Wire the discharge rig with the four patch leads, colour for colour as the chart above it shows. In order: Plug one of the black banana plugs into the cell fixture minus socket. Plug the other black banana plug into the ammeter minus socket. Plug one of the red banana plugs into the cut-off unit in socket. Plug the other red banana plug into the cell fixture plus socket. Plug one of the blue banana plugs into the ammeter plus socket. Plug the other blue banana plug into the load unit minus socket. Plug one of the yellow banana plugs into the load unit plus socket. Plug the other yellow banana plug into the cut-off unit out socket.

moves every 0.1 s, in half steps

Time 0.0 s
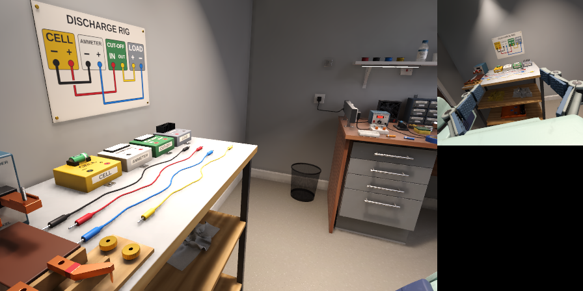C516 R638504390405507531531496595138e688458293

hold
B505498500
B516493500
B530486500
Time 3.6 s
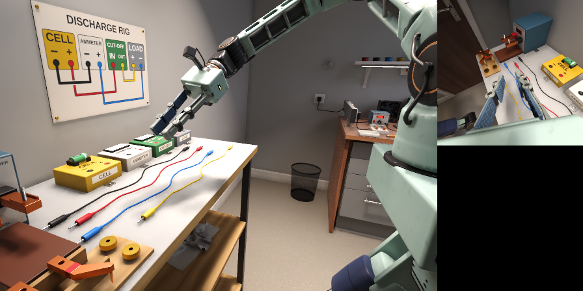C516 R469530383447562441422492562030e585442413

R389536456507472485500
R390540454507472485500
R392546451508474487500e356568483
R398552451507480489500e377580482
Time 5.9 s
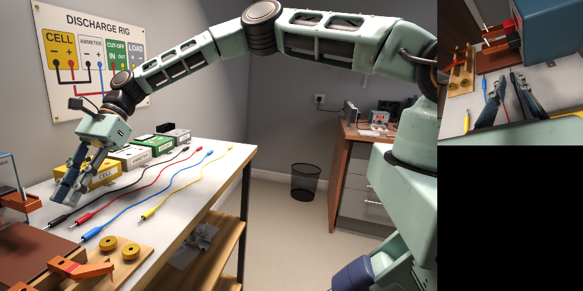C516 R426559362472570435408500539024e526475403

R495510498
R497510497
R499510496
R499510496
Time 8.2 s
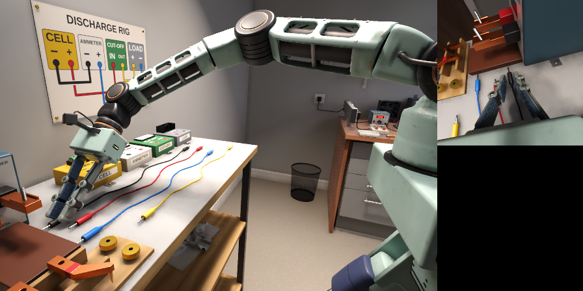C516 R424566359473571435408500539016e523480401

hold
hold
hold
hold
hold
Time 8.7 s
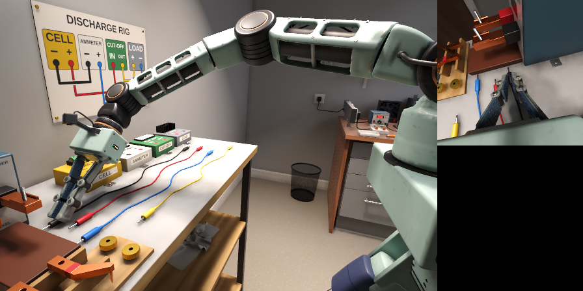C516 R424566359473571435408500539011e523480401

R500484500
R501466502501498502500
R505442509510492505500
R510428516522484507500e516442497
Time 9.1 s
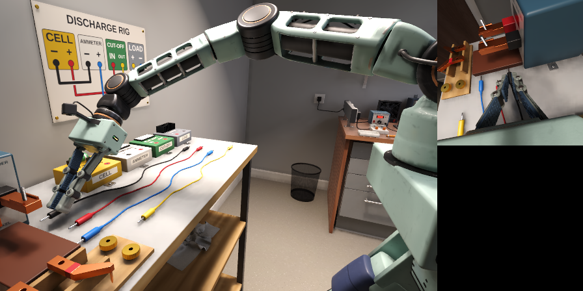C516 R425560360473572436407498536011e524475401

R513418525534474511500e520438495
R516424535539468516500e523436492
R516434541542466517500e523440492
R515446543544466516500e523446492
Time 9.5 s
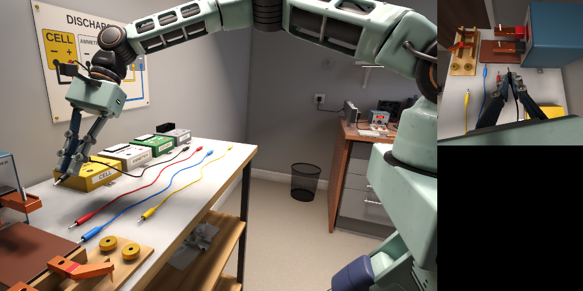C516 R428543367476585454403479512011e529461400

R511458545545466518500e521446488
R510466541542466517500e522446484
R508474540544466516500e524456489
R506480540544468516500e524466496
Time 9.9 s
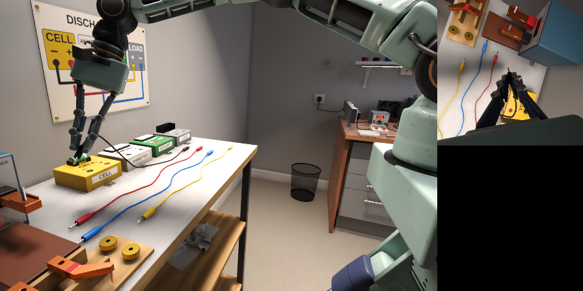C516 R430536375474593474407469482011e535450397

R501486540545468518500e525464491
R499490539545466518500
R497496535544466516500e520472491
R495502534542468517500e518480498
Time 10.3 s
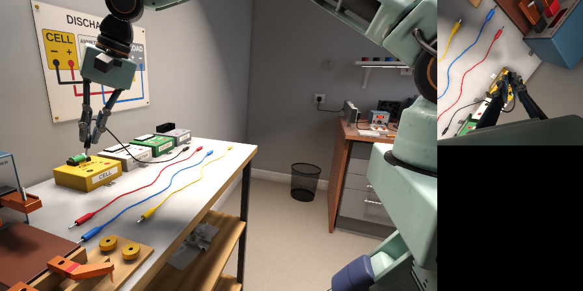C516 R430533385463593501422469445011e540443396

R490508531542468517500e515486501
R489512529544468516500e511492500
R487520528545466518500e507504508
R483524525543466519500e504520522
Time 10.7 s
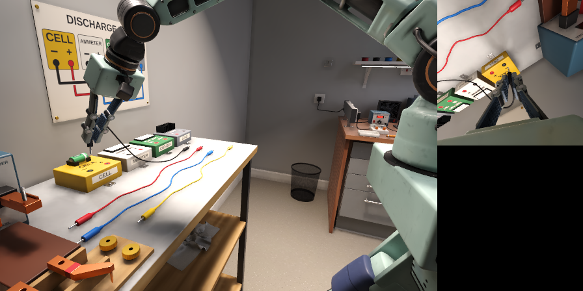C516 R427536391448583519443483419011e542442396

R483526519537472515500e501534532
R485528512532476512500e496534525
R487528507522484509500
R493526505513490506500
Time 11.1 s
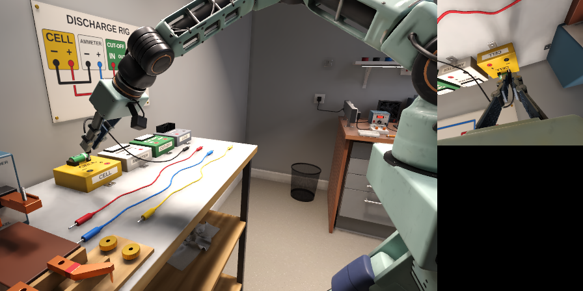C516 R424542394436572527460498408011e541448401

R497520503
R499512503e498520513
Re500514511
hold
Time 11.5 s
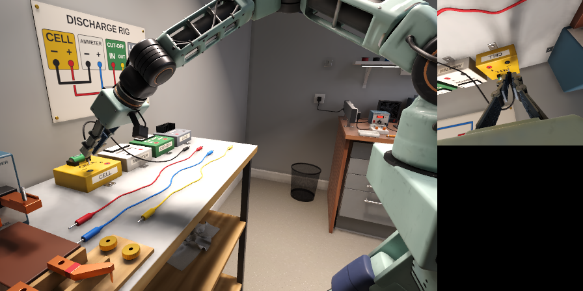C516 R424545395435571527462500408011e540452404

R500500500
hold
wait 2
R500502500
R500506500
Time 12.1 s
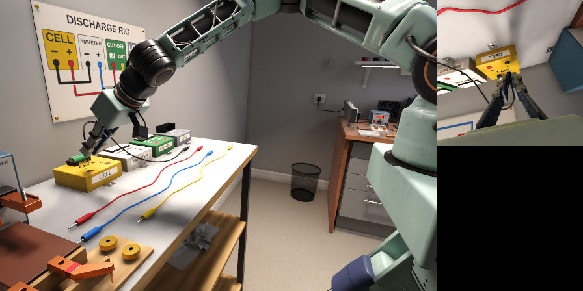C516 R424545395435571527462500408011e540452404

R502510499
R501512497
R501512497
R499512498
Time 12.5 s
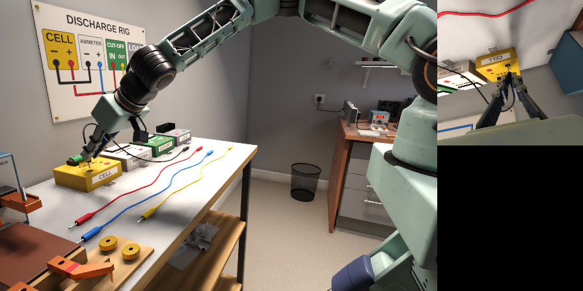C516 R424547394435571527462500408011e540454404

R500512500
R500512500
R500510500
R500510500
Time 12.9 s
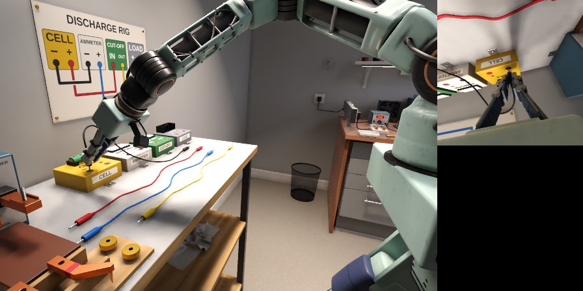C516 R424550394435571527462500408011e539456405

R502508499
hold
hold
R500516500
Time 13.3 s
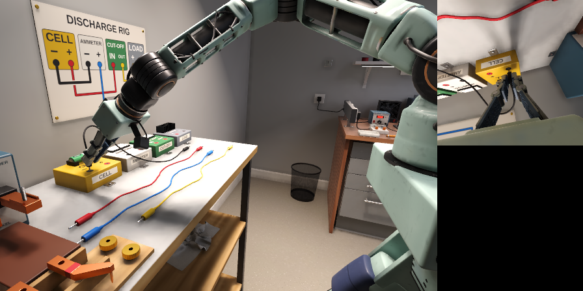C516 R424550394435571527462500408011e539456405

R502528499
R504534499
R506536498498502494500
R506542498e488510496
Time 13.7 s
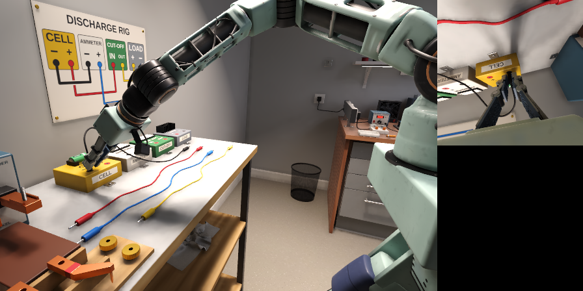C516 R424554394434570528461500408011e538459406

R506540500497500491500
R508538499
R508534499
R504514499496500495500
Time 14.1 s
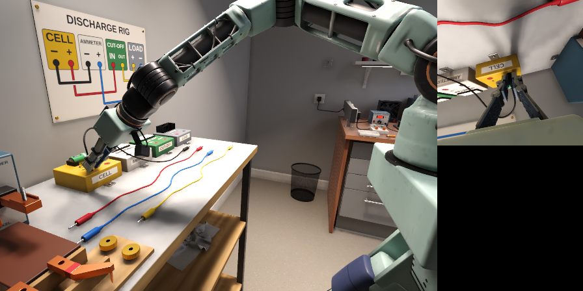C516 R424554394434570528461501408011e537459406

R500498500497500499500
R498494501
hold
hold
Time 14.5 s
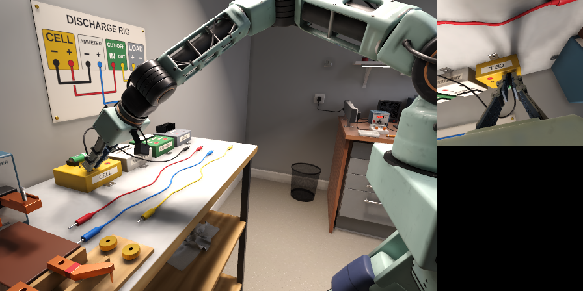C516 R424554394435571527461500408011e538458406

hold
R500500500500500500500
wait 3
R500500500500500500519
hold
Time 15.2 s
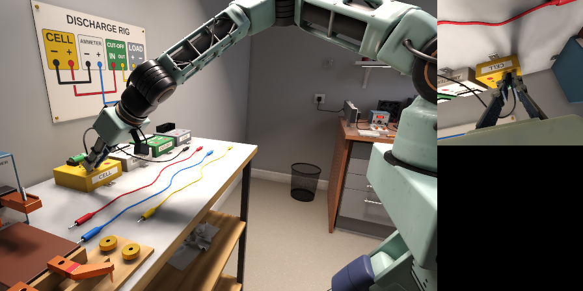C516 R424554394435571527461500408014e538458406

hold
hold
R506496500
R516484497501500502500
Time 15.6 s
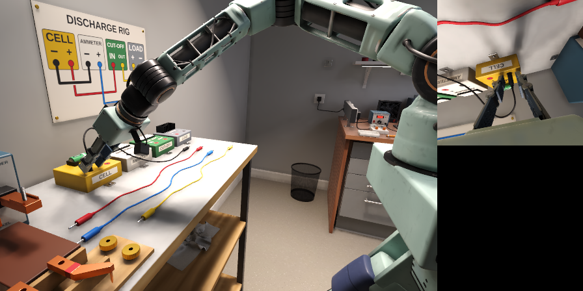C516 R424554394435571527461500408030e538458406

R531472498502498499500
R546464505504492488500
R558462520508484476500
R559464536513476466500
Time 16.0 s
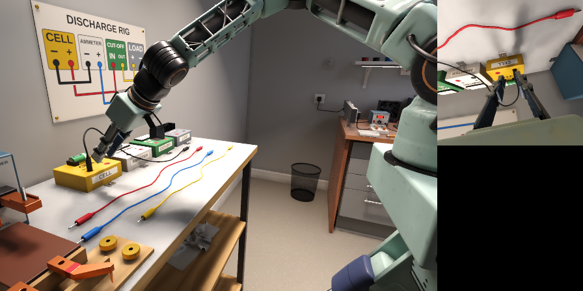C516 R434546396439575526467507406030e546447404

R556468550517470458500
R551474561516466456500
R548482564516466454500
R544488571517466452500
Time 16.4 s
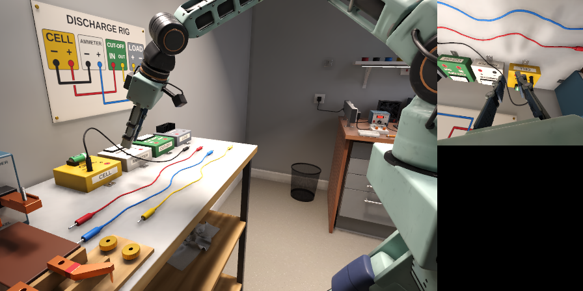C516 R445540408460588525496525403030e552442404

R540494571517466452500
R536498572518466454500
R535502575518466454500
R534504577519466453500
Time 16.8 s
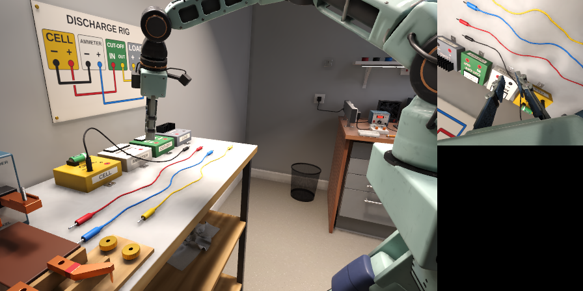C516 R453540422482594528527532409030e548448406

R530508579520466455500
R528512579520466455500
R528516579520466455500e458552502
R525522578520466455500
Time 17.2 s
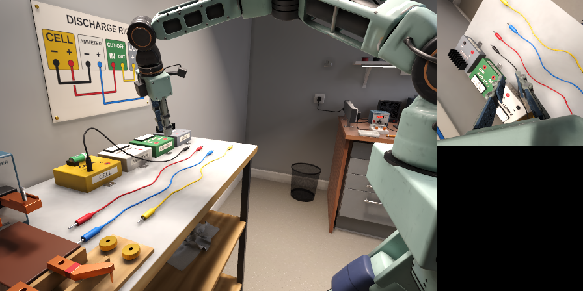C516 R460542442509591541563527427030e539457406

R525528578518466455500
R523534577520466455500e465558497
R522540575519466457500e466562501
R519546565516470462500e470554498
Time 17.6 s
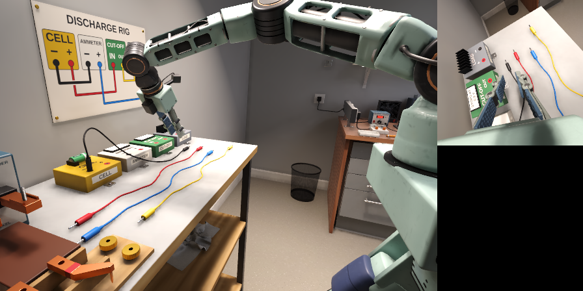C516 R466550459525579557586509449030e531470405

R514544552515476471500e478544497
R509540537509486484500
R506534523
R505520513
